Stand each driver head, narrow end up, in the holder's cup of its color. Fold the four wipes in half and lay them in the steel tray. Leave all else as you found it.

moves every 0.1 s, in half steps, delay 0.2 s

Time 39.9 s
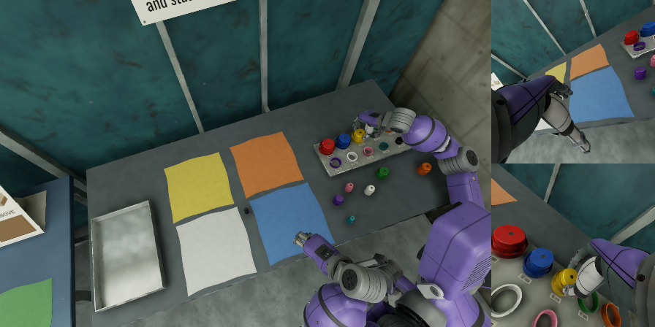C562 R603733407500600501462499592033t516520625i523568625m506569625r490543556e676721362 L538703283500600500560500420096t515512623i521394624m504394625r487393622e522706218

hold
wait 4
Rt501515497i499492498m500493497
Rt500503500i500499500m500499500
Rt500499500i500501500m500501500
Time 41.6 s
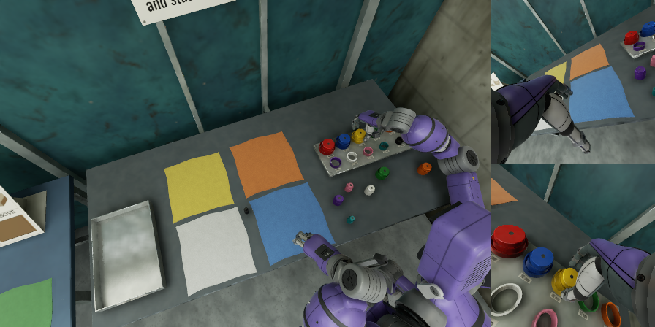C562 R604733407500600500462500592054t515511625i523580626m506581625r490541562e676721362 L538703283500600500560500420096t515512623i521394624m504394625r487393622e522706218

hold
Rr500500501
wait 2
R500490500i500501500m500501500
R500476500
R500462496
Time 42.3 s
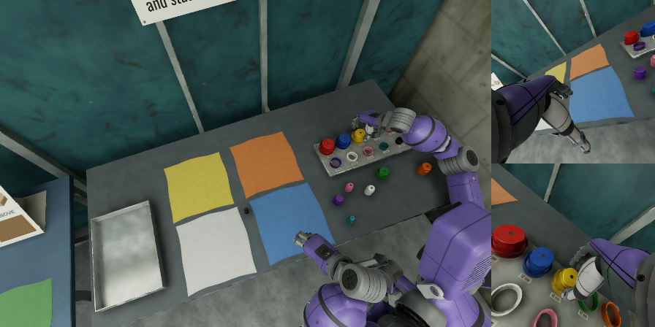C562 R604733407500600500462500592054t515512625i523581626m506581625r490540566e676720362 L538703283500600500560500420096t515512623i521394624m504394625r487393622e522706218

R503454488
R512462465500492500500
R520476443500486500500
R525490430500482500500t500499500
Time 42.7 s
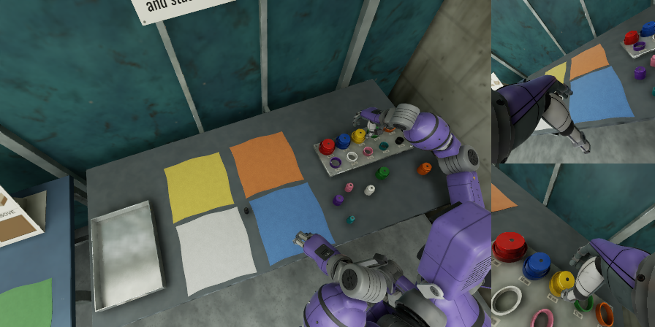C562 R604725405500600500462500592055t515512625i523582626m506582625r490540566e675716361 L538703283500600500560500420096t515512623i521394624m504394625r487393622e522706218

R525496422500482500500
R527500420498482500500
R527502420498482500500
R527502420498480500500
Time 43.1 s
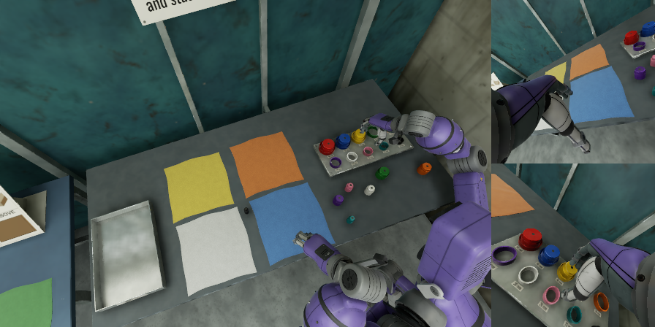C562 R609723390500600501450499587055t515511625i523582626m506582625r490540566e684718361 L538703283500600500560500420096t515512623i521394624m504394625r487393622e522706218

R527502422498480498500
R525502424498478498500
R523508428498480500500
R518520443498486500500
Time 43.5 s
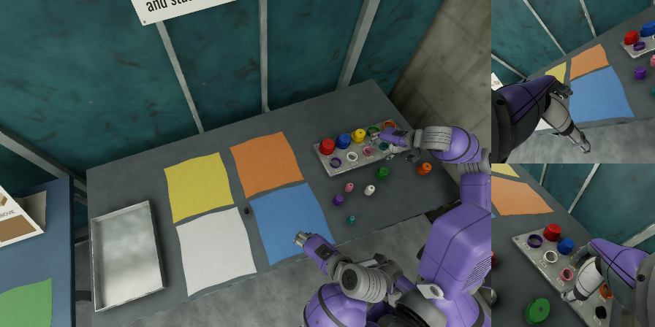C562 R614723374500600501439499579056t515511625i523582626m506582625r490540566e691719359 L538703283500600500560500420096t515512623i521394624m504394625r487393622e522706218

R513532461
R507534480
R501530492
R500518498
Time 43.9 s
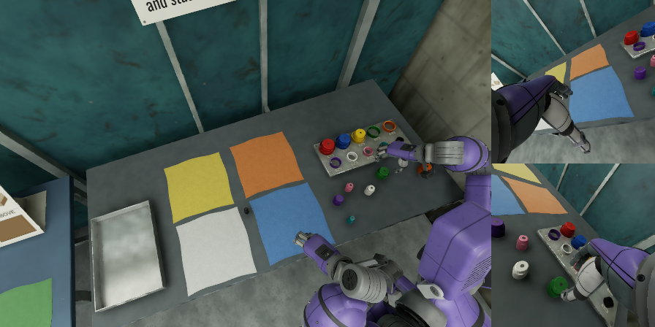C562 R618728364500600501433499574056t515511625i523582626m506582625r490540566e696722358 L538703283500600500560500420096t515512623i521394624m504394625r487393622e522706218

hold
hold
hold
R500504500
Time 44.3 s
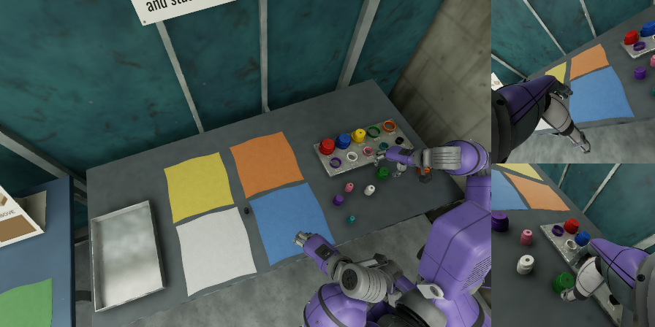C562 R618731363500600500433500574056t515511625i523582626m506582625r490540566e697723358 L538703283500600500560500420096t515512623i521394624m504394625r487393622e522706218

R500510500
R502518500e512500497
R502522500
R502520500
R500516500
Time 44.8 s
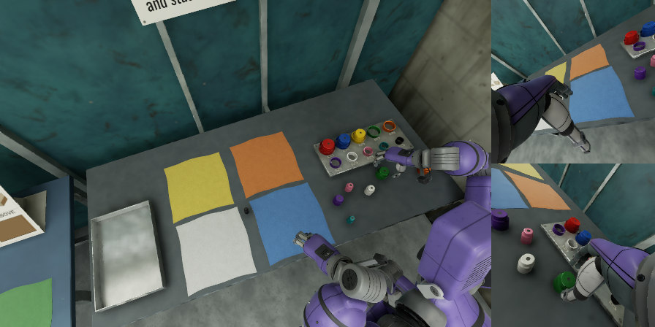C562 R618734363500600500433500574056t515511625i523582626m506582625r490540566e699724357 L538703283500600500560500420096t515512623i521394624m504394625r487393622e522706218

hold
R500502500
hold
hold
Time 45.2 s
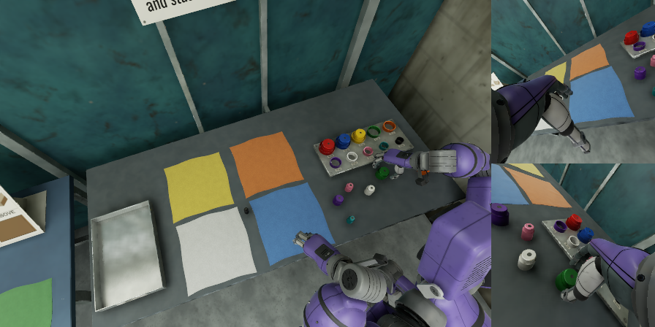C562 R618736363500600500433500574056t515511625i523582626m506582625r490540566e700725357 L538703283500600500560500420096t515512623i521394624m504394625r487393622e522706218

Rt500505500i500495500m500495500
hold
Ri500495500m500495500
Rt500504500i500494500m500495500
Rt500504500i500494500m500495500
Rt500504500i500494500m500495500
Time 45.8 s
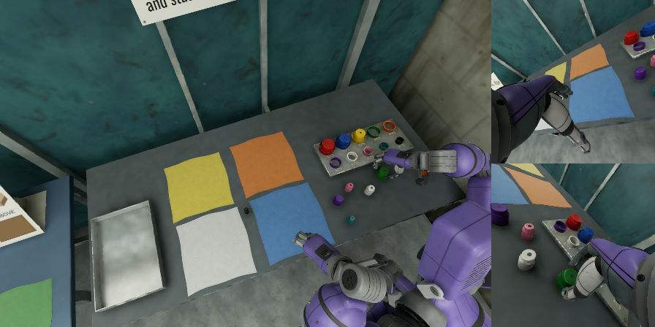C562 R618736363500600500433500574046t515516625i523577626m506577625r490540566e700725357 L538703283500600500560500420096t515512623i521394624m504394625r487393622e522706218

Rt500504500i500494500m500495500
Rt500505500i500494500m500495500
Rt499505500i500494500m500495500
Rt499502500i500499500m500495500
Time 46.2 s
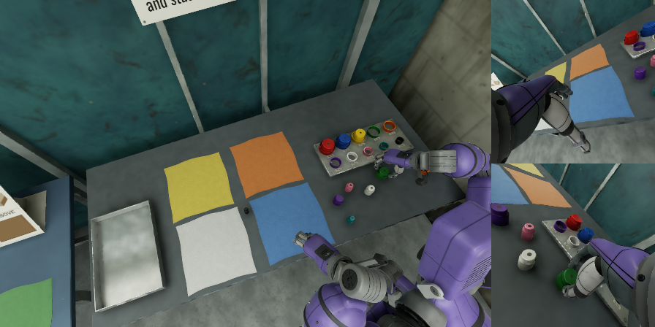C562 R618736363500600500433500574035t516520625i524569626m506571625r490540566e700725357 L538703283500600500560500420096t515512623i521394624m504394625r487393622e522706218

Rt500500499m500495500
Rt501507499i500495499m500498500
Rt501516497i499491498m500495498r500500498
Rt501518497i499491498r500500497
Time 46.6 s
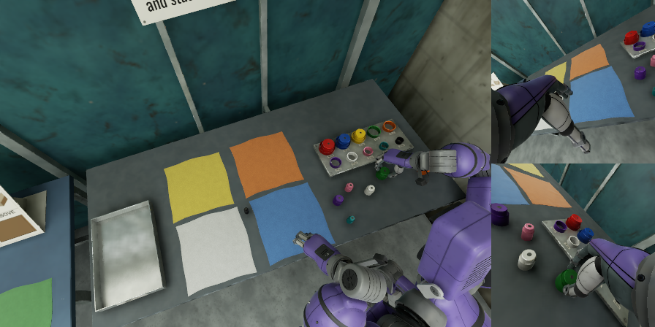C562 R618736363500600500433500574032t515520625i524568626m506566626r490540566e700725357 L538703283500600500560500420096t515512623i521394624m504394625r487393622e522706218

Rt501519496i499491498m500494497
Rt502519495i499490497m499492496r500500497
Rr500500497
Rt502519495i498490497
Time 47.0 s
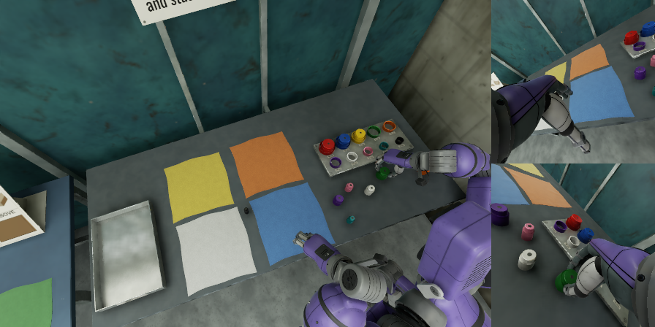C562 R618736363500600500433500574029t515522625i524566626m507567626r490540563e700725357 L538703283500600500560500420096t515512623i521394624m504394625r487393622e522706218

Rr500500497
R500494500t502520495i498490497m500491497
R500484500t502521495r500501497
R500468500i498489497
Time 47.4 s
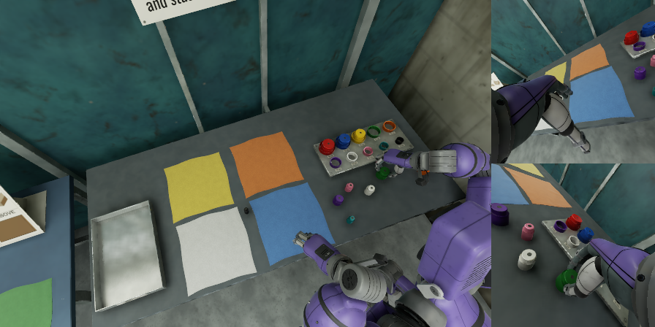C562 R618736363500600500433500574029t515522624i524565626m505567625r490540560e700725357 L538703283500600500560500420096t515512623i521394624m504394625r487393622e522706218

R500452500t503521495m500490496r500501498
R499442510t503522494i498488497m500489496r500501498
R500436524500502500500t503524493i498487496m500488495
R503448546500508500500r500501499
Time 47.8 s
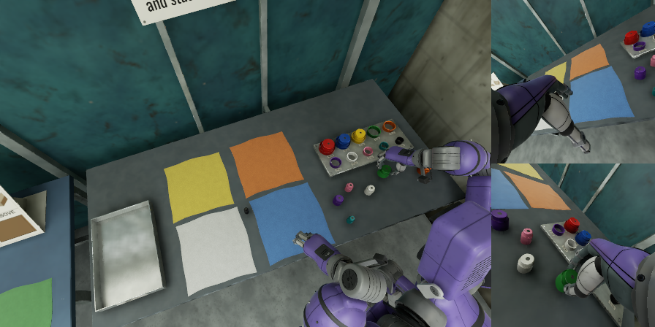C562 R618729363500600500433500574029t514523624i524566626m506568625r490541557e696721358 L538703283500600500560500420096t515512623i521394624m504394625r487393622e522706218

R504468566500516500500
R503488580500522500500
R504496584502522500500
R504500584502522500500
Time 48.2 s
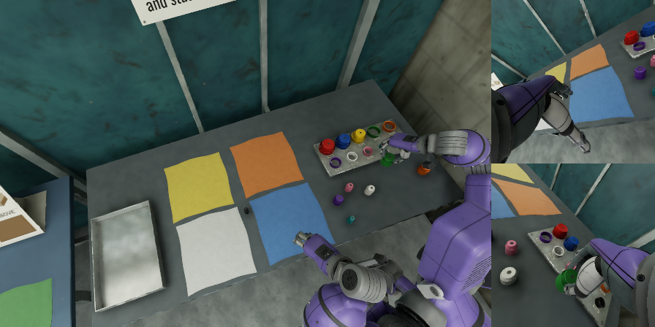C562 R619720374500600499438500579028t514523624i524566626m506568625r490542556e692718359 L538703283500600500560500420096t515512623i521394624m504394625r487393622e522706218

R504500586502520500500
R504500588500520500500
R504500586502520500500
R504502582502522500500
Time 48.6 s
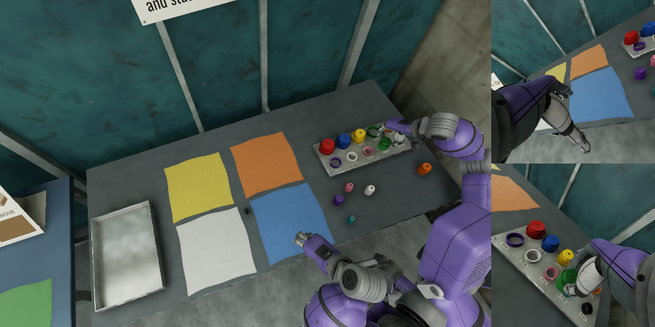C562 R619720391500600499451500587028t514523624i524566626m506568625r490543556e688718360 L538703283500600500560500420096t515512623i521394624m504394625r487393622e522706218

R504502582502522500500
R502512566502518500500
R503530542
R501540522
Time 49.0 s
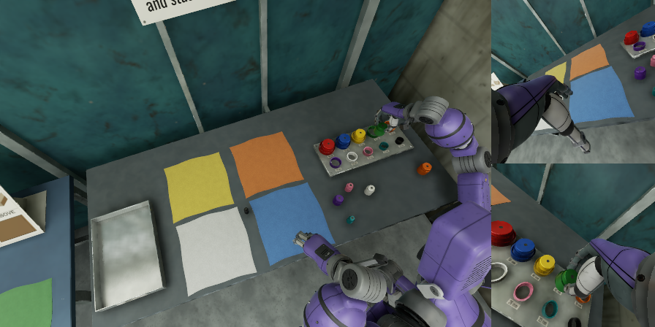C562 R620720408500600499465501593028t514523624i524566626m506568625r490543556e683717361 L538703283500600500560500420096t515512623i521394624m504394625r487393622e522706218

R501536508
R500524502
hold
hold
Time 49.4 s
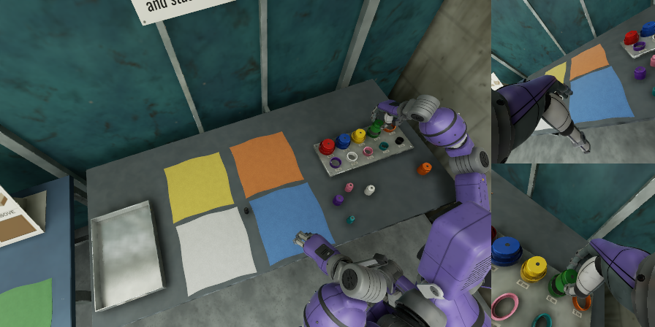C562 R621728413500600500467500594028t514523624i524566626m506568625r490543556e685721361 L538703283500600500560500420096t515512623i521394624m504394625r487393622e522706218

R498498498
hold
hold
hold
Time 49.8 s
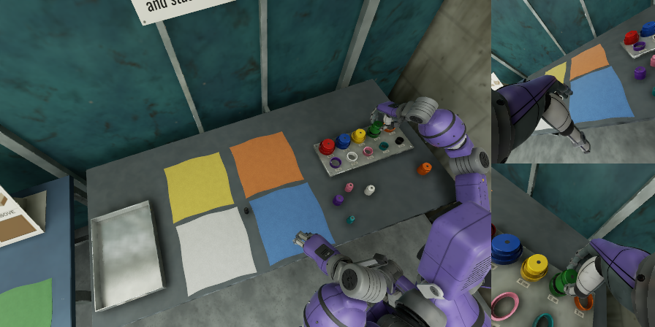C562 R621728413500600500467500594028t514523624i524566626m506568625r490543556e685721361 L538703283500600500560500420096t515512623i521394624m504394625r487393622e522706218

R500500500
R500504500
R500508500t504524494i497486496
R500510500
R500510498
R502510500
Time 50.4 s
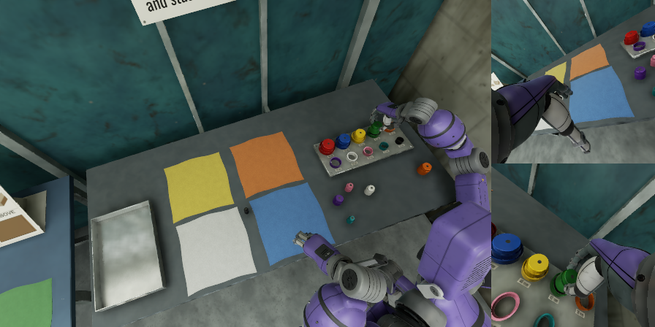C562 R620730413500600500467500594028t515523624i524566626m506568625r490543556e685722361 L538703283500600500560500420096t515512623i521394624m504394625r487393622e522706218

R502510500e506500500
R500510500e510498497
R500508500e508500497
R500508500
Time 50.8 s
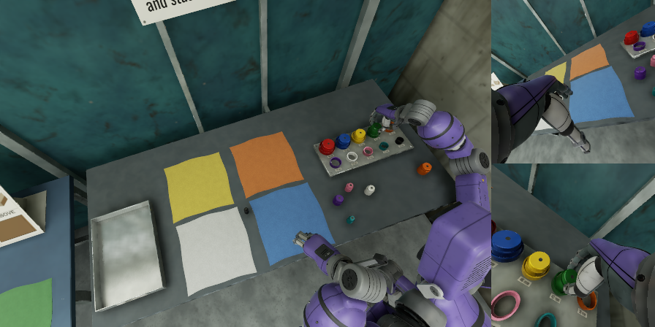C562 R621732412500600500467500594029t515523625i523566626m505567625r490543556e687722361 L538703283500600500560500420096t515512623i521394624m504394625r487393622e522706218

R500508500
R500508500
R500508500t502524493
R500500500
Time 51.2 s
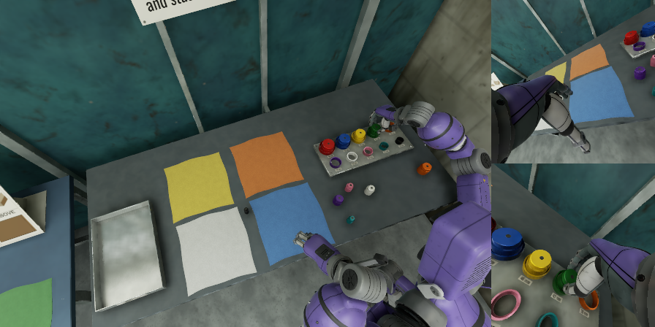C562 R621733412500600500467500594029t516523625i523566626m505567625r490543556e688723361 L538703283500600500560500420096t515512623i521394624m504394625r487393622e522706218

hold
hold
hold
hold
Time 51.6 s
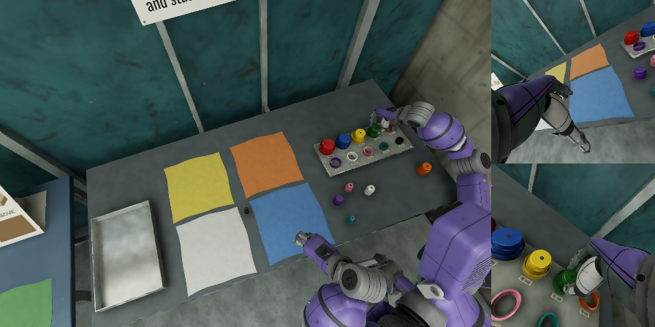C562 R621733412500600500467500594029t515523625i523566626m505567625r490543556e687723361 L538703283500600500560500420096t515512623i521394624m504394625r487393622e522706218

hold
Rt501517496i499490497m501492497
Rt500505499i500497499m500497499
Rt500499500i500501500m500501500
Rt500499500i499502500m500502500
Rt500499500i499502500m500503500
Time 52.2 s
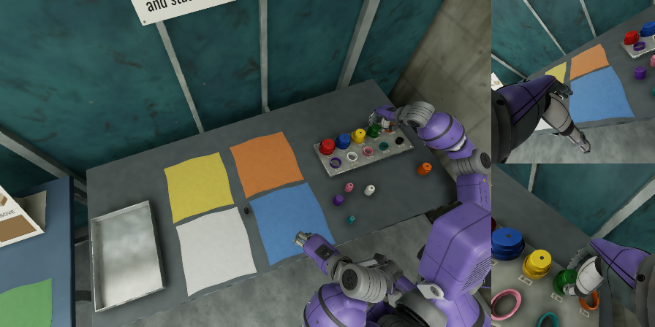C562 R621733412500600500467500594030t515521625i524566626m506567625r490543556e687723361 L538703283500600500560500420096t515512623i521394624m504394625r487393622e522706218

Rt500498500i500503500m500503500
Rt500495500i500508500m500506500r500499502
Rt500491499i500512499m500510500r500499505
Rt500494499i500509499m500508500r500499506
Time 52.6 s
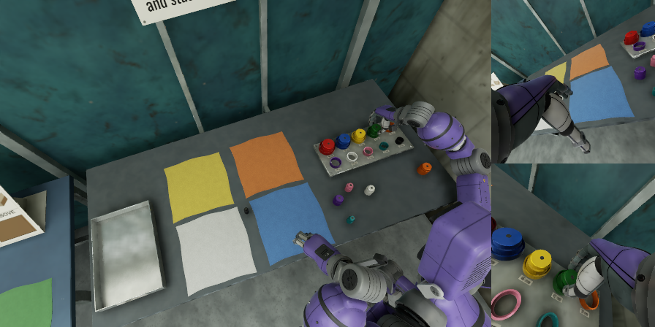C562 R621733412500600500467500594037t515519625i523570626m506571625r490542556e687723361 L538703283500600500560500420096t515512623i521394624m504394625r487393622e522706218

Rt500498500r500499506
Rt500501500r500499505
Rm501500500r500499504
hold
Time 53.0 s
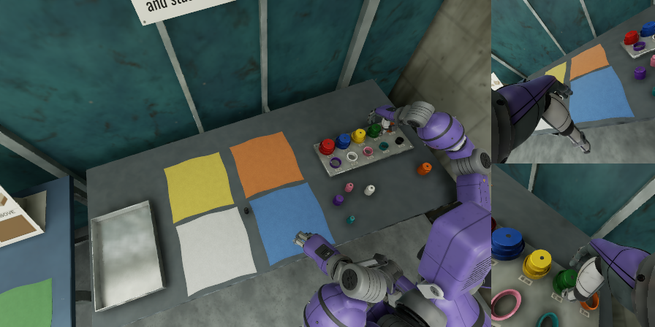C562 R621733412500600500467500594051t515513624i523579625m506579625r490541563e687723361 L538703283500600500560500420096t515512623i521394624m504394625r487393622e522706218

hold
R500488500t500499500i501501500m500501500
R500476500
R504460496
R511454487
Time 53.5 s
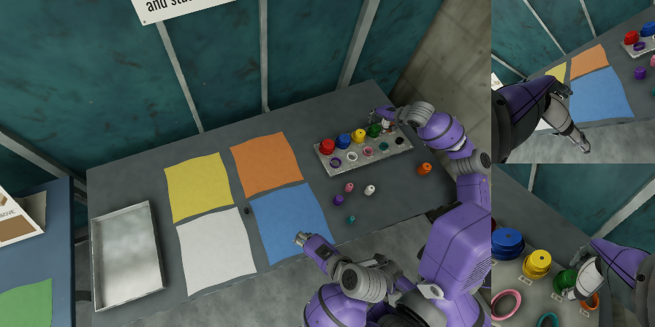C562 R621732412500600500467500594051t515514624i524580625m507580625r490540566e686721361 L538703283500600500560500420096t515512623i521394624m504394625r487393622e522706218

R528460466500494500500
R545478447500488500500
R556492436500486500500
R558498432498486500500
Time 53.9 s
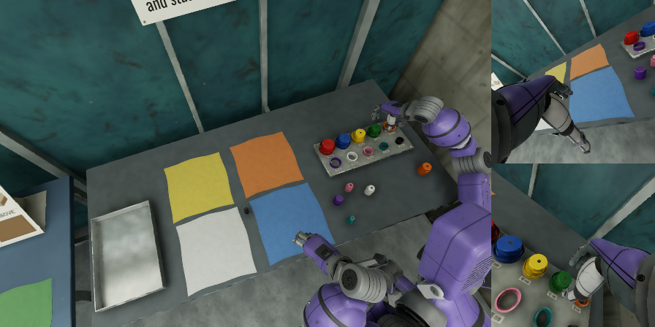C562 R624724408500600500464500593052t515513624i524580625m506580625r490540566e691719359 L538703283500600500560500420096t515512623i521394624m504394625r487393622e522706218

R558500432498486500500
R558502432498486500500
R558502432498486500500
R556500432498488500500
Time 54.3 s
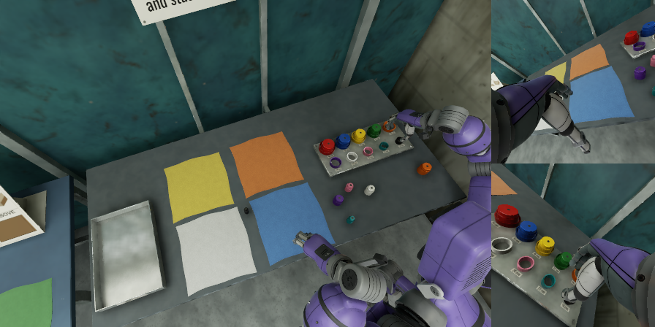C562 R636723394500600501455499589052t515513624i524580625m506580625r490540566e705723355 L538703283500600500560500420096t515512623i521394624m504394625r487393622e522706218

R556500432498488500500
R558500432498486498500
R558502432498484498500
R554506434498484500500
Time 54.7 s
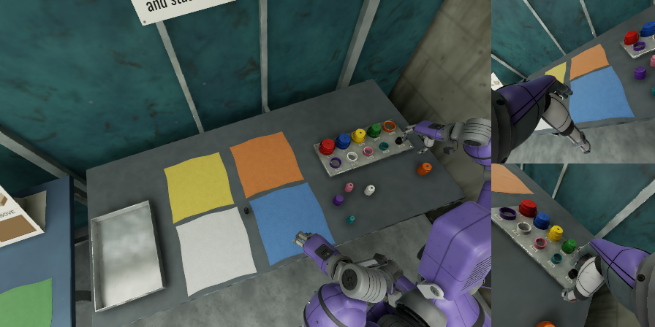C562 R647723380499600500447499585052t515513624i524580625m506580625r490540566e717725348 L538703283500600500560500420096t515512623i521394624m504394625r487393622e522706218

R543520447498488500500
R530532464
R517536481
R507530491
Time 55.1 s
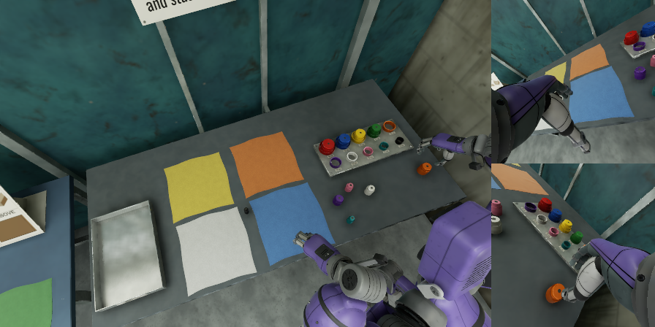C562 R657726368500600500439500580052t515513624i524580625m506580625r490540566e728729338 L538703283500600500560500420096t515512623i521394624m504394625r487393622e522706218

R502518498
hold
hold
hold
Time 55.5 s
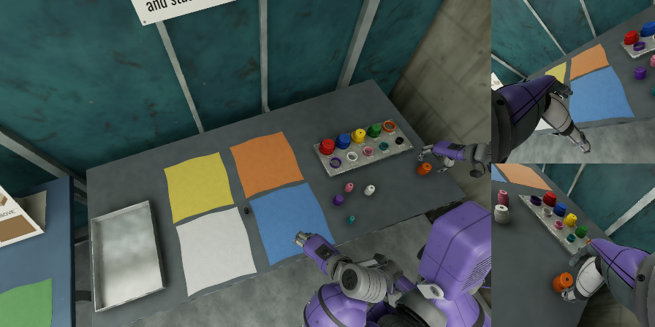C562 R659731366500600500439500580052t515513624i524580625m506580625r490540566e731730335 L538703283500600500560500420096t515512623i521394624m504394625r487393622e522706218

R500506500
R498512502
R500520502
R500522500
R500520500
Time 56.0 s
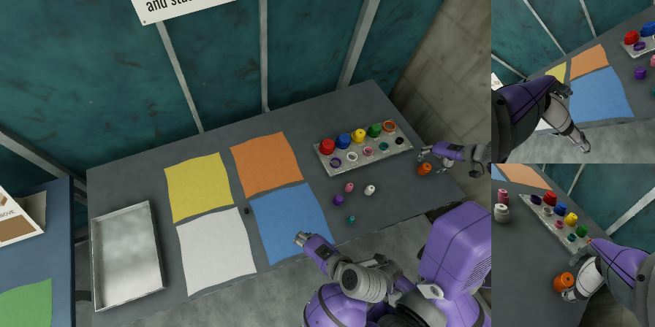C562 R659732366500600499439500580052t515513624i524580625m506580625r490540566e732730334 L538703283500600500560500420096t515512623i521394624m504394625r487393622e522706218

R500514500
R500508500
hold
hold
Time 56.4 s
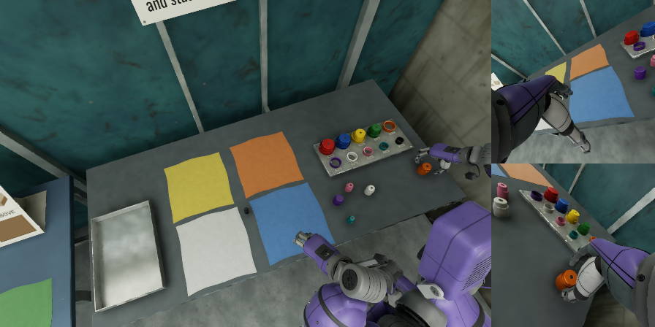C562 R659736366500600499439501580052t515513624i524580625m506580625r490540566e733731332 L538703283500600500560500420096t515512623i521394624m504394625r487393622e522706218

hold
Rt500505500i500495500m500495500
hold
Rt500505500m500495500
Rt500504500i500496500m500495500
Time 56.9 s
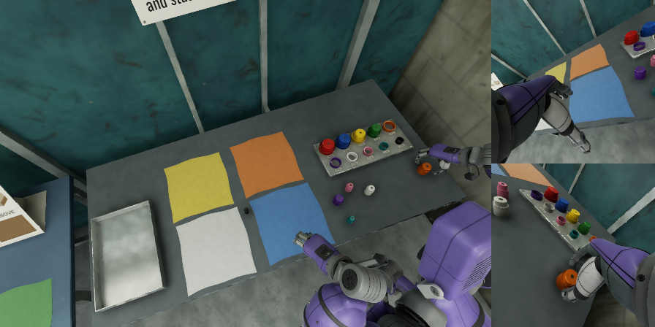C562 R659736366500600499439500580045t515516624i524577625m506577625r490540566e733731332 L538703283500600500560500420096t515512623i521394624m504394625r487393622e522706218

Rt500504500i500496500m500495500
Rt500504500i500496500m500495500
Rt500504500i500496500m500495500
Rt500504500i500496500m500495500
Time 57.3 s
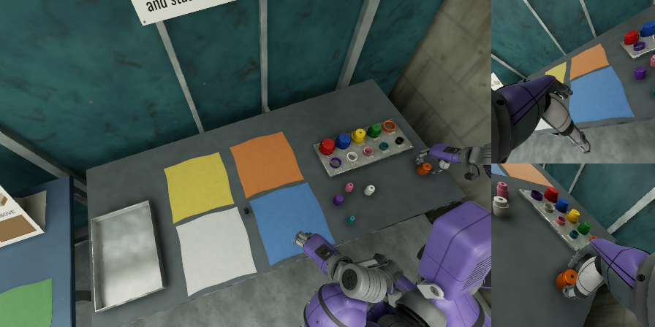C562 R659736366500600499439500580035t515521624i524572625m506571625r490540566e733731332 L538703283500600500560500420096t515512623i521394624m504394625r487393622e522706218

Rt500504500i500496500m500495500
Rt500504500i500496500m500495500
Rt500499500i500496500m500500499
Ri500496501
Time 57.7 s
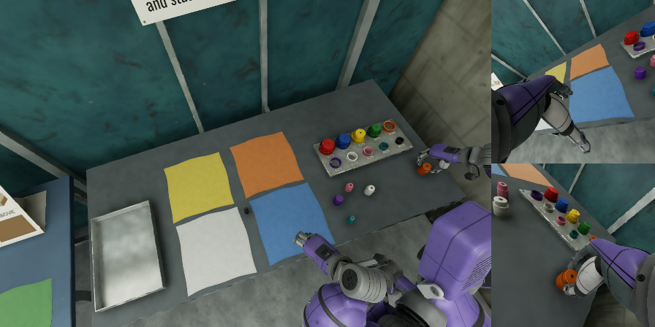C562 R659736366500600499439500580028t515523625i524567625m506566626r490540566e733731332 L538703283500600500560500420096t515512623i521394624m504394625r487393622e522706218

Ri500496500m500501499
Rt500507499i499499500m500497500
Rt501515497i499496498m500493499r500500498
Rt502522494i498493497m499490497r500500497
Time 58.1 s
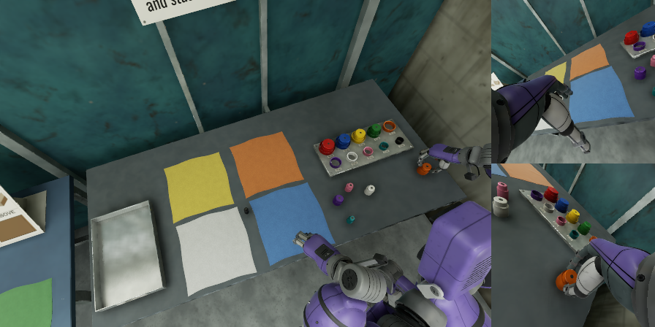C562 R659736366500600499439500580028t515522625i524565626m506567625r490540566e733731332 L538703283500600500560500420096t515512623i521394624m504394625r487393622e522706218

Rt501518496
Rt501516496r500500497
Rr500500497
hold
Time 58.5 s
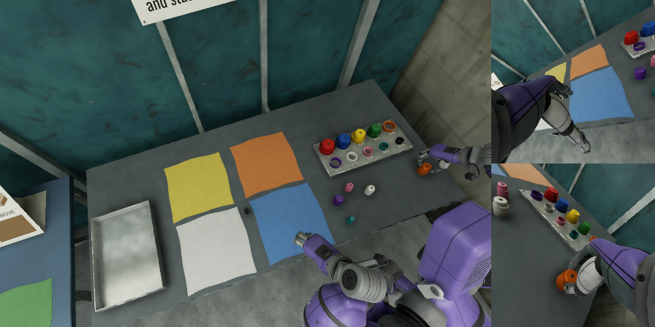C562 R659736366500600499439500580025t515525624i523565625m506566625r490540562e733731332 L538703283500600500560500420096t515512623i521394624m504394625r487393622e522706218

Rr500500497
R500496500
R500484500m500490496r500501497
R500468500
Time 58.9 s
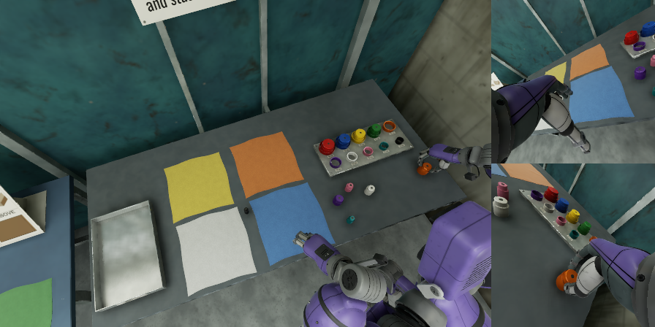C562 R659736366500600499439501580025t515525624i523565625m506566625r490540559e733731332 L538703283500600500560500420096t515512623i521394624m504394625r487393622e522706218

R498454500
R497444508t501517496m500489496r500501499
R492438523t501519495i499492498m500488495
R485446539500506500500t501522494i499491498m500487495r499501499e453476541
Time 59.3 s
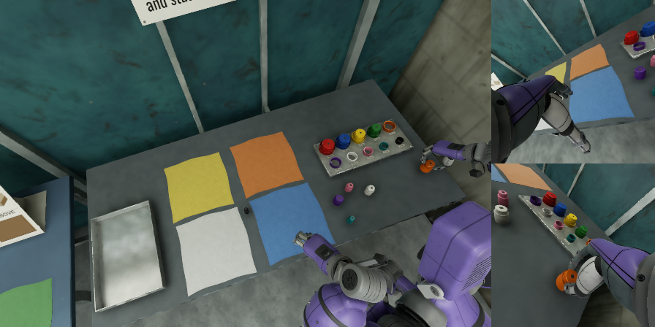C562 R659727367500600499439500580025t515525624i523565625m506566625r490541557e728729338 L538703283500600500560500420096t515512623i521394624m504394625r487393622e522706218

R476468556502514500500i499490497m500486494r499501499
R473486568502518500500
R469496576500518500500
R469500576500518500500
